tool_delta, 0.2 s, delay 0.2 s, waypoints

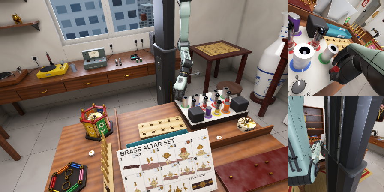R 216 722 990, 0 100 -1, -60 -1 -80, 25, tips 19 34 149, 31 78 150, 8 79 149, -13 48 79. Base. Camera 818, -6 56 82, 99 10 0

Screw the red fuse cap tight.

R500500501500500505490t500503500i500492500m500495501r500500500 B500500500
